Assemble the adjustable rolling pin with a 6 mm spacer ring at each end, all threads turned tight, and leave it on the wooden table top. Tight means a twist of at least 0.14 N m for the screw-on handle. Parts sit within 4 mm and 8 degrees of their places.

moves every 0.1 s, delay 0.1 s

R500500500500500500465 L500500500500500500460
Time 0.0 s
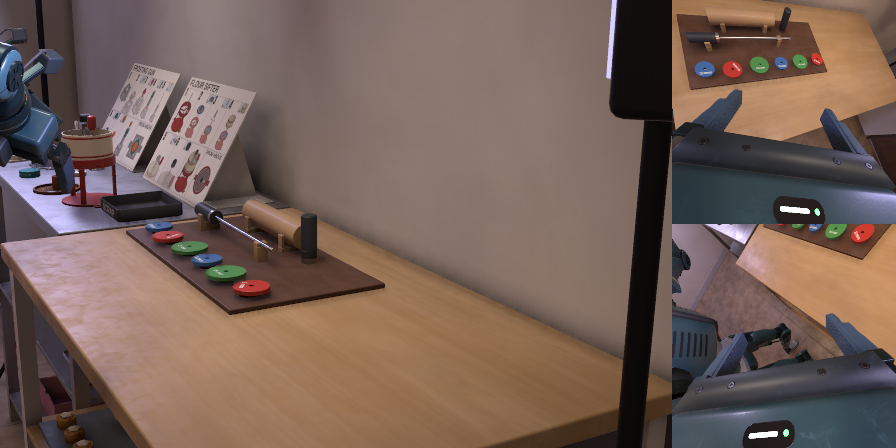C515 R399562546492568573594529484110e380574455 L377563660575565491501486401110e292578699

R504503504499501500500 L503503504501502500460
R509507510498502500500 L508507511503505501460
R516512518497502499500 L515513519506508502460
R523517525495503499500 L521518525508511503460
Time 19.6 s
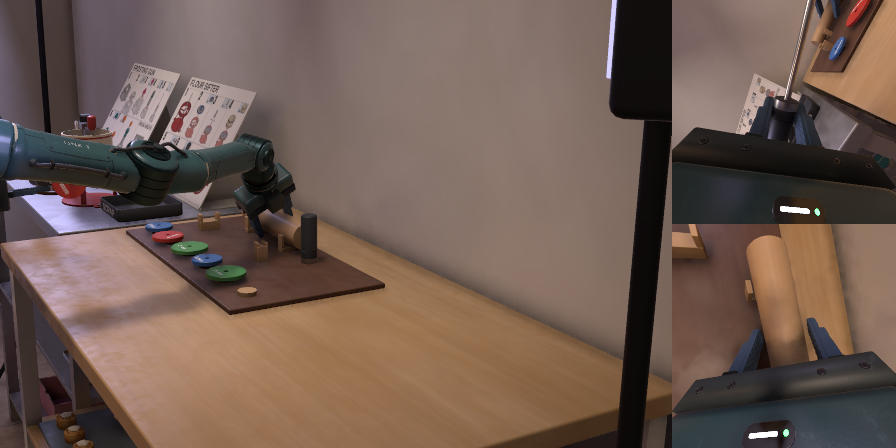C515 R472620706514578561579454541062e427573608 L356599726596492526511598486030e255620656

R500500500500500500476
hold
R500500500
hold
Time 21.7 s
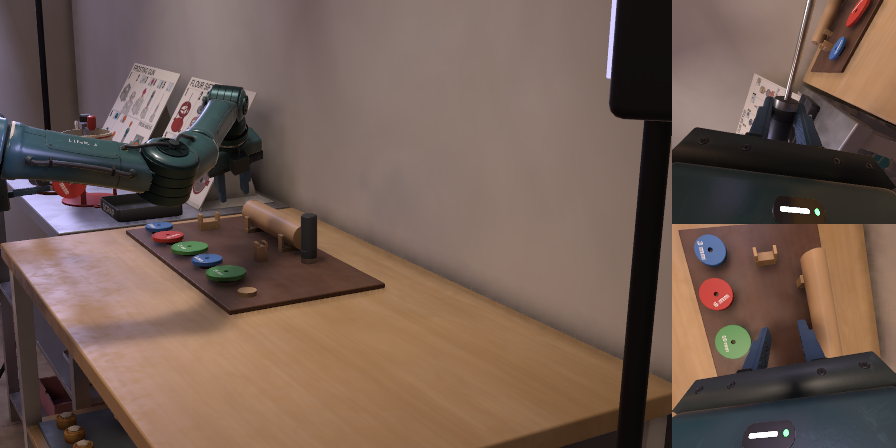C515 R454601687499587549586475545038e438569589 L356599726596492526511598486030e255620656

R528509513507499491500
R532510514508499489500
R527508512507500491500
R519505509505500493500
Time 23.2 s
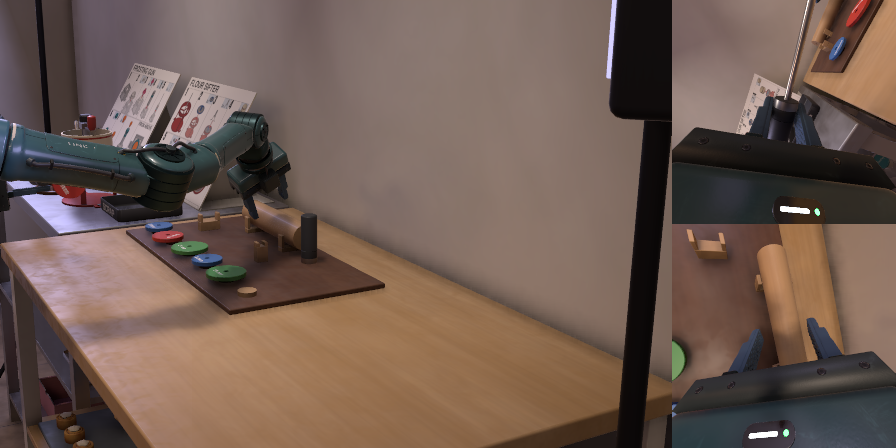C515 R470608696514579560579454541062e435572595 L356598726596492526511598487030e255620656

R503524518
R502517513
R502508507
hold
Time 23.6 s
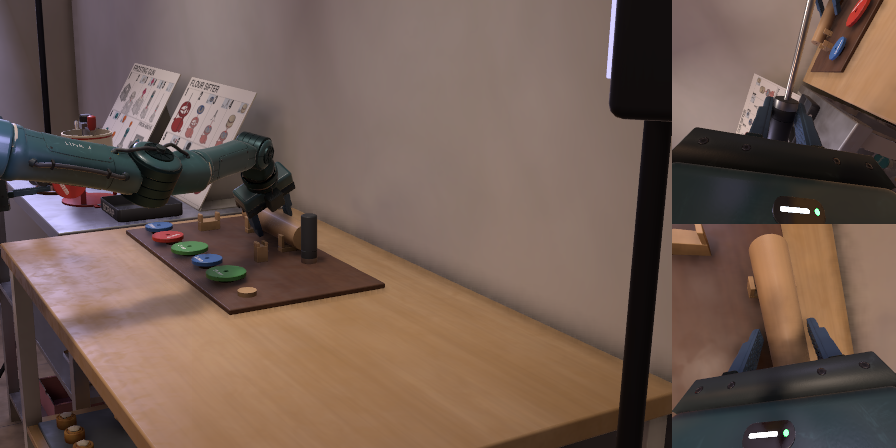C515 R472619704513579560579455542062e428574606 L356599726596492526511598486030e255620656

hold
R500500500500500500476
hold
hold
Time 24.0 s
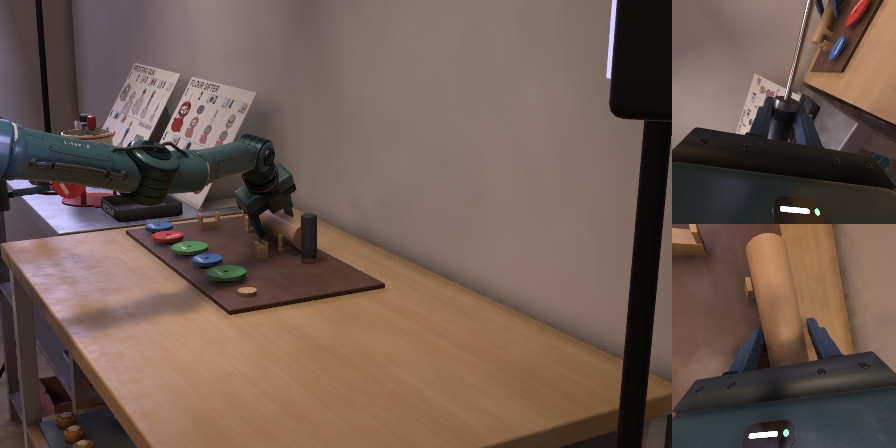C515 R472621705514579560579454542059e427573607 L356599726596492526511598486030e255620656

hold
hold
hold
R499489500
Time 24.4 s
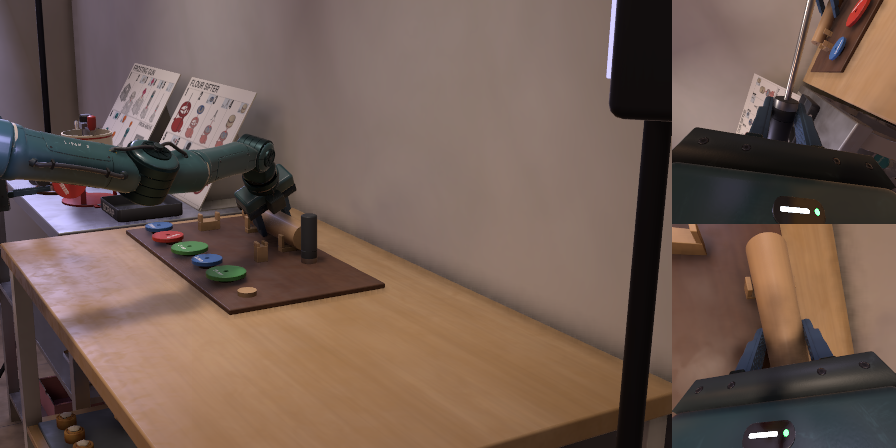C515 R472621705514579560579454542049e427573607 L356599726596492526511598486030e255620656

R499477500
R497463497500500501500
R491458490499500502500
R480466478496500506500
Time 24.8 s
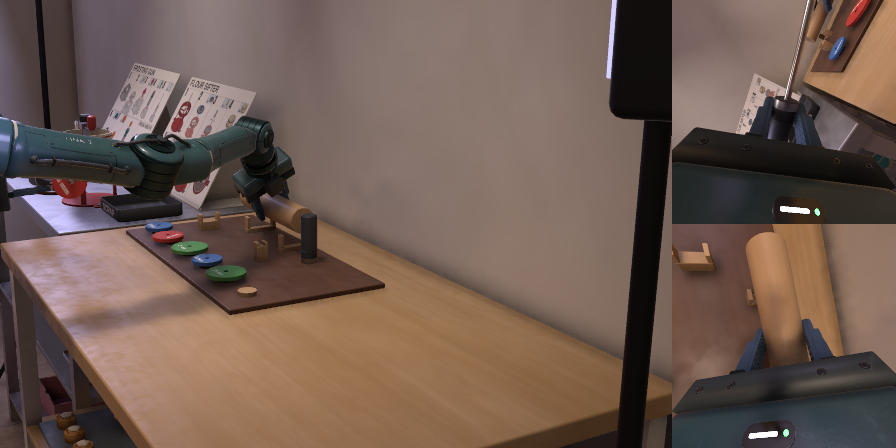C515 R471610705513579560579456541049e429570606 L356599726596492526511598486030e255620656

R469479467493501509500
R463488461492501511500
R462492460492500512500
R462492460491500512500
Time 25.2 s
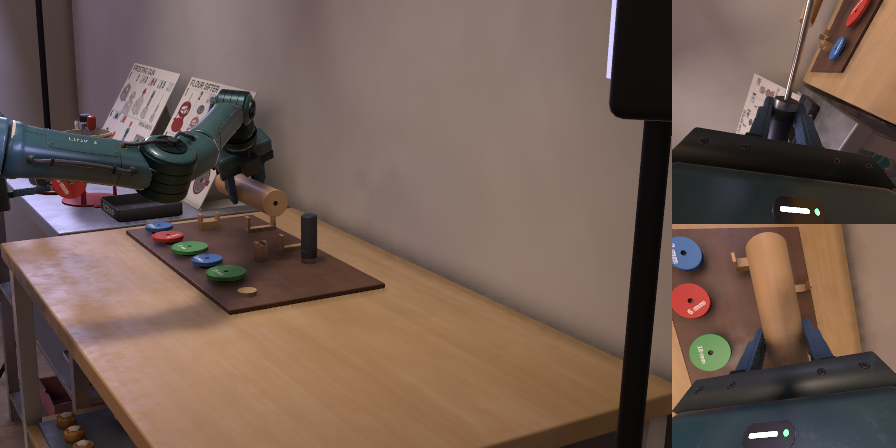C515 R460602693505584553584468543049e437569593 L356599726596492526511598486030e256620656

R462491459491500512500
R462491459491500512500
R462490459491500512500
R462489459491500512500
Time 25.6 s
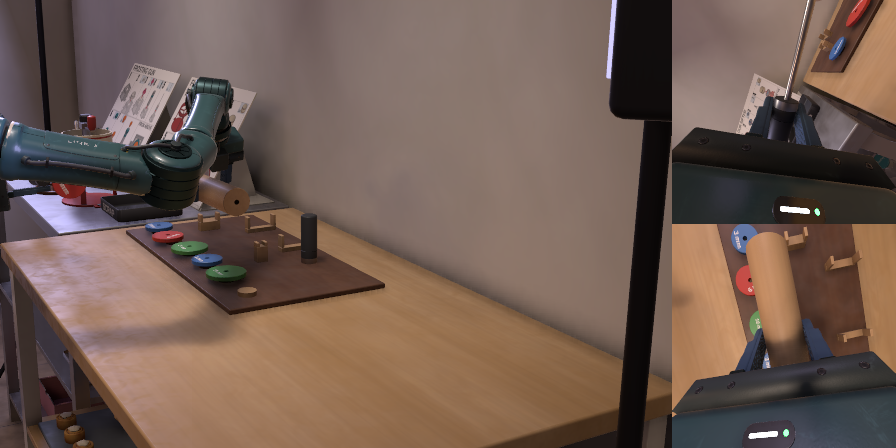C515 R441598674489590541589490545049e440569580 L356599726596492526511598486030e256620656

R462488459491501512500
R463488458490501512500
R463488458490501512500
R464486459491501512500
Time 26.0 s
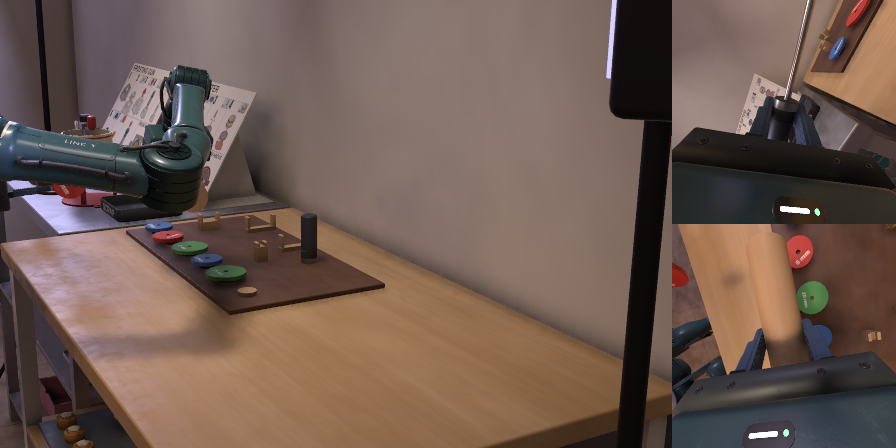C515 R425593657474592530589512544049e442567570 L356599726596492526511598486030e256620656

R464486458490501512500
R464485458490502512500
R464486460490502512500
R465487469491501511500
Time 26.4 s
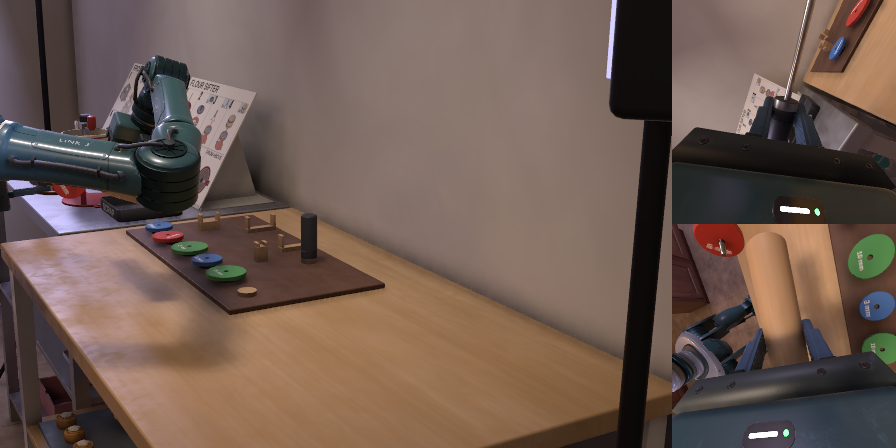C515 R409588639459589519587532538049e443565560 L356599726596492526511598486030e256620656

R467490480493501509500
R476495496496500506500
R485499507498500503500
R493500508
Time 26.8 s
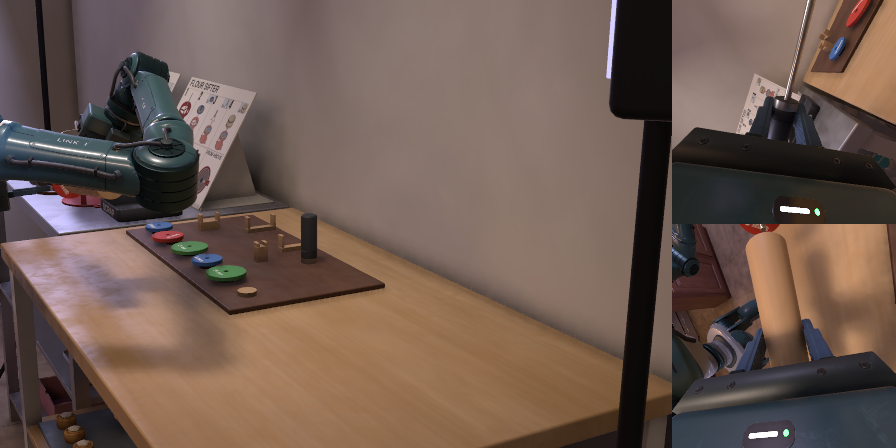C515 R398585633450586512583543534049e443564558 L356598726596492526511598486030e256620656

hold
hold
hold
hold
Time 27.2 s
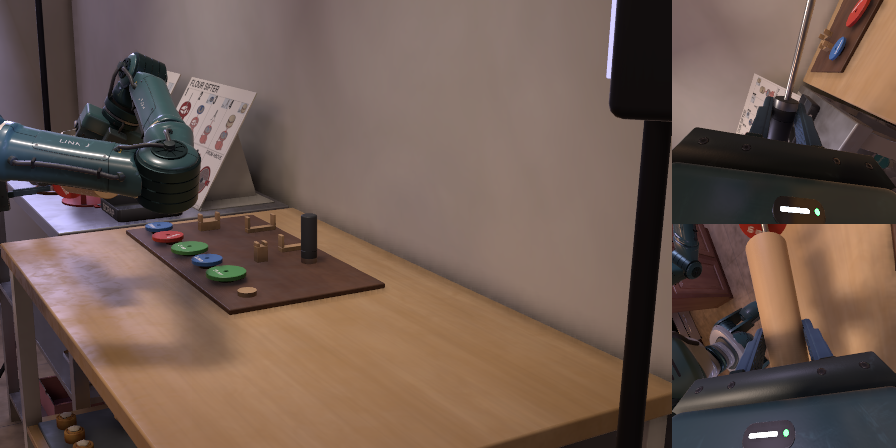C515 R396585635449585512583544534049e443565561 L356599726596492526511598487030e255620656

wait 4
R499500500
R499503501
R499504502500500501500
R499503503
R499502504
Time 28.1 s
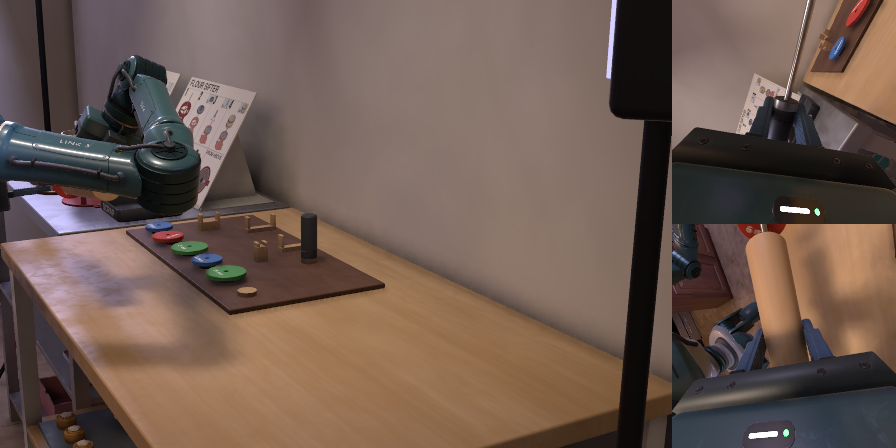C515 R396586636449585512583545534049e443566561 L356599726596492526511598486030e255620656

R498501505
R497500505
R497499504
R498499504501500500500
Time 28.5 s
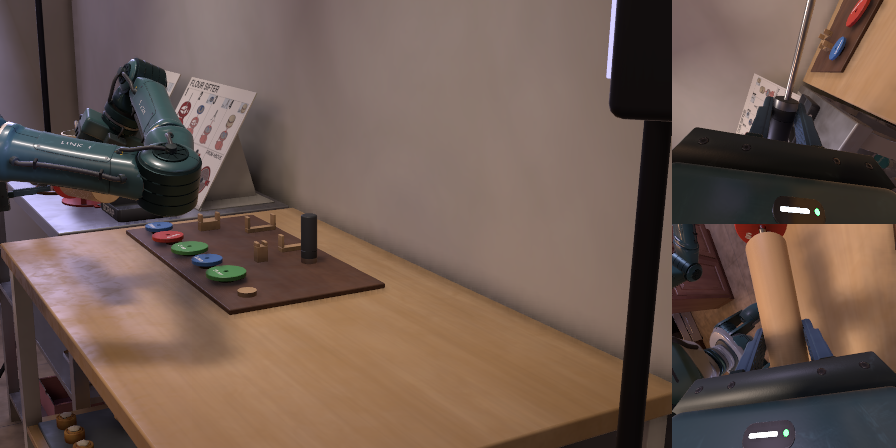C515 R395587638449585512583545534049e442567563 L356599726596492526511598486030e255620656

R498500504
R497500505
R497499505499500500500
R498497504498500499500
